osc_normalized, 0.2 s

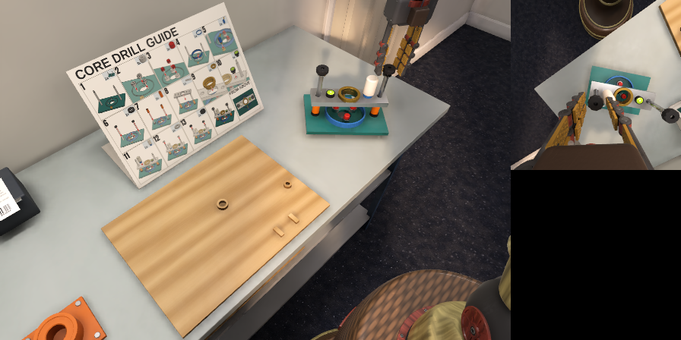R 482 -451 179, 0 0 -100, 53 85 0, 43. Camera 170 294 700, 46 -42 -78, -69 -72 -1

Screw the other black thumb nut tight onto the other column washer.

[-0.001, 0.001, 0.007, 0.002, 0.003, 0.190, 0.35]
